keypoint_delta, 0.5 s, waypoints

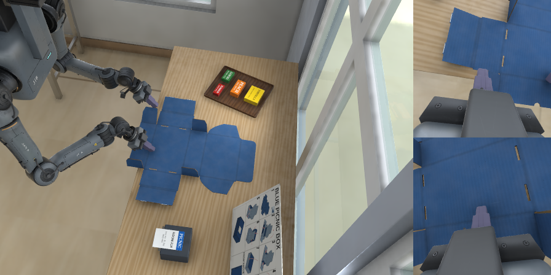R -193 1523 990, 59 81 -1, -16 10 -98, 0. L -189 1466 1210, 57 82 -8, -15 1 -99, 0. Base. Camera 2324, 4 82 57, 100 -4 0

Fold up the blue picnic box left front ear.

R499508499499502501500502501 L486520413496497473497502481 B500500500
